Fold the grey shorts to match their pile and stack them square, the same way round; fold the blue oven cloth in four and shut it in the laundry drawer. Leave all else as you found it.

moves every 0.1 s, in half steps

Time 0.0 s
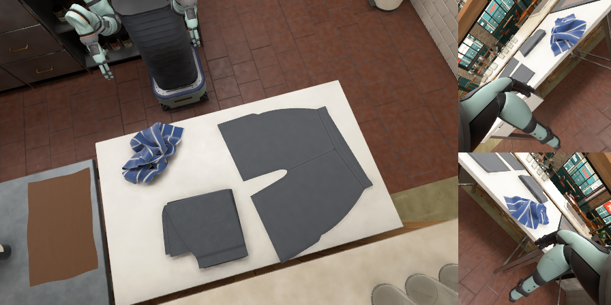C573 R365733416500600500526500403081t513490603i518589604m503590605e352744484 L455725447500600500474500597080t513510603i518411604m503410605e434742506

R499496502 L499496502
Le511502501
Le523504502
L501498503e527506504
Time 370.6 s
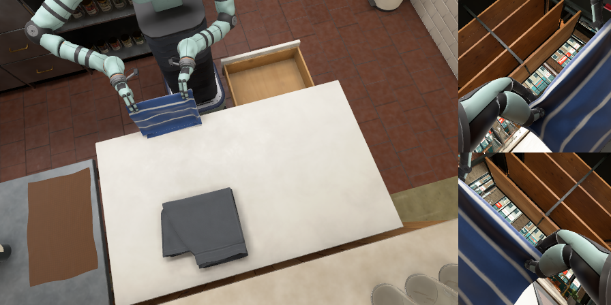C573 R397735368532566433529425440000t514534603i519546605m504545604e310699434 L447735382501567426499574567000t513467603i518454605m503456604e490746486

R517460514513496506500 L514462515513500499500e531482473
R522464520511496505500 L521464522512498501500e524488487
R529466528509498504500 L532466532509498501500e518498503
R537468535508498506500 L538468536509498501500
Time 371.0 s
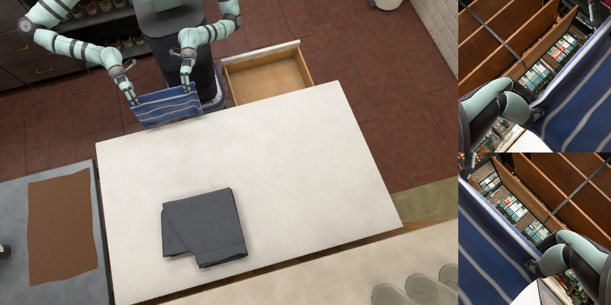C573 R402728372531573439533432435000t514534603i519546605m504545604e310693431 L451727386501573432498568573000t513467603i518454605m503456604e496744483

R540476537507498505500 L541478538508496498500
R541482536505498503500e525508478 L542484538507496500500
R539490535505498503500e528512478 L538490536504496501500
R536494532e528518481 L535494534504496501500
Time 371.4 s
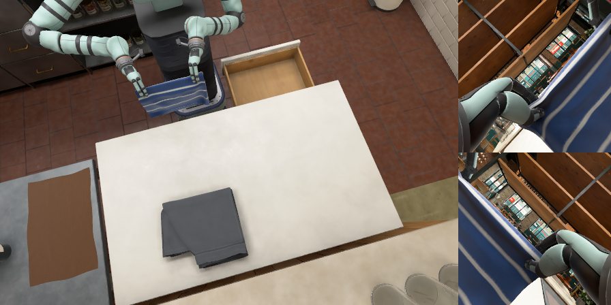C573 R410724380529577443536436432000t514534603i519546605m504545604e315694427 L460724394502576436496564576000t513467603i518454605m503456604e499745488

R534496531504500501500 L533498533504496501500
R533496530 L533496533503496499500
R531496529502498501500 L533496530503496499500
R531496529502498501500 L531498529503498499500
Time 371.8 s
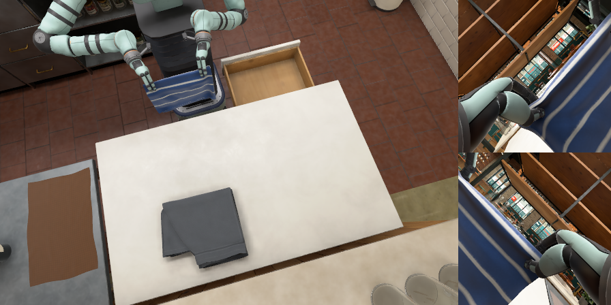C573 R418724386529578445537438431000t514534603i519546605m504545604e321700423 L467724401504578438494562578000t513467603i518454605m503456604e502747494

R531496526502498501500 L531498529503496499500
R529498525 L528498527e518500523
R526498525502500501500 L526498525e520498521
R525496524e530516489 L525496524503498499500e517498521
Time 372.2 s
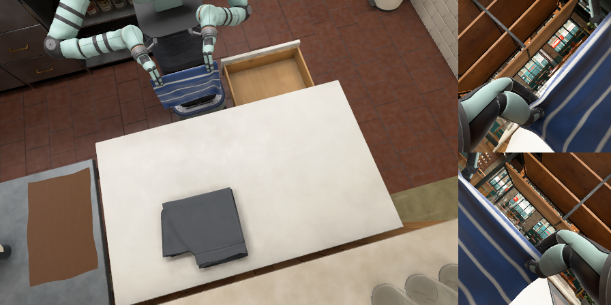C573 R424724391529579446537439430000t514534603i519546605m504545604e328706421 L473724406505579439493561579000t513467603i518454605m503456604e507747500

R524496521 L523498523503496499500e512498521
R521496519500498500500 L520496521
R511498512 L510498514
hold
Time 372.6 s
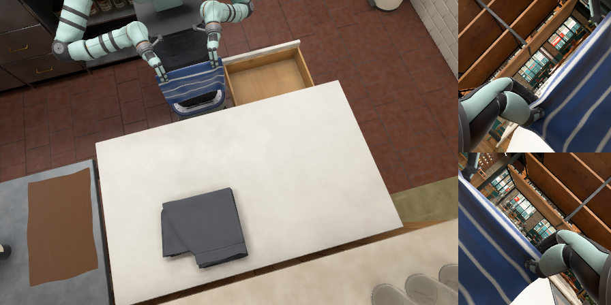C573 R428724395529579447538439430000t514534603i519546605m504545604e333708420 L477724410506580440492560579000t513467603i518454605m503456604e509747504

hold
hold
R499496502
hold
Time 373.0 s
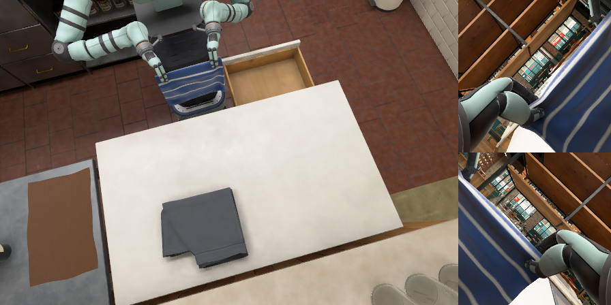C573 R428724395529579447538439430000t514534603i519546605m504545604e333708420 L477724410506580440492560579000t513467603i518454605m503456604e509747504

E496502
E478508
E453516
E435521
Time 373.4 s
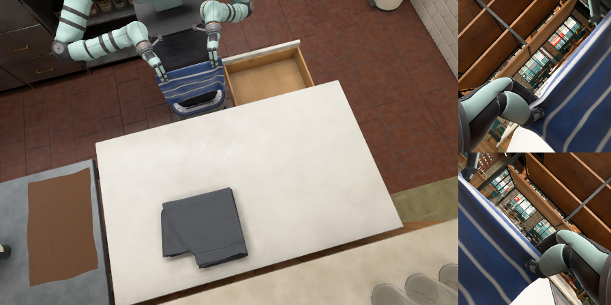C573 R428724395529579447538439430000t514534603i519546605m504545604e333708420 L477724410506580440492560579000t513467603i518454605m503456604e509747504

E438520
L501496503 E459513
hold
hold
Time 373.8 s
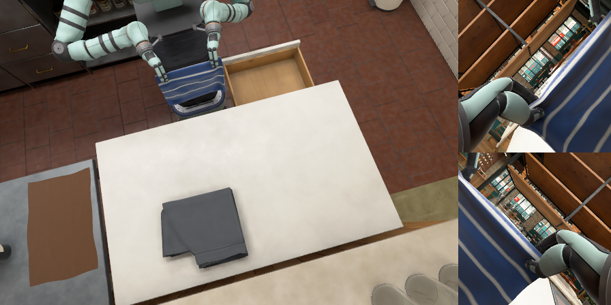C573 R428724395529579447538439430000t514534603i519546605m504545604e333708420 L477724410506580440492560579000t513467603i518454605m503456604e509747504

hold
hold
hold
hold
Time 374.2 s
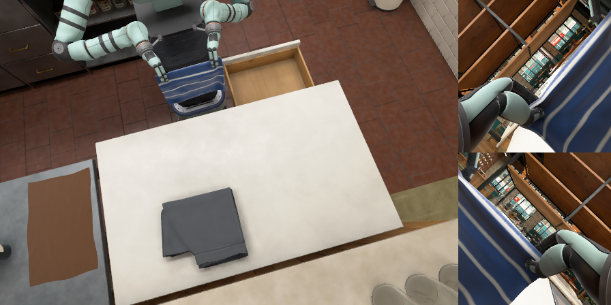C573 R428724395529579447538439430000t514534603i519546605m504545604e333708420 L477724410506580440492560579000t513467603i518454605m503456604e509747504

B500501500
B499507500
B498516499
B497526498
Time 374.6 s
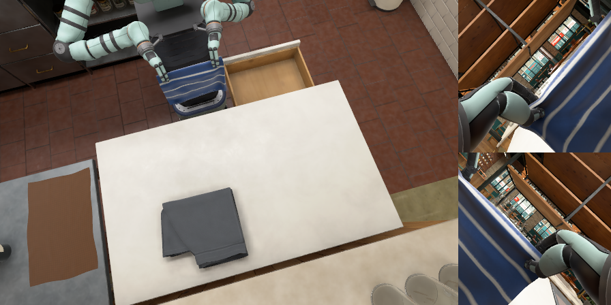C573 R429725395529579447538439430000t514534603i519546605m504545604e336708421 L478724411506580440492560580000t513467603i518454605m503456604e512747505

B496535498
B495544497
B494551496
B493557496
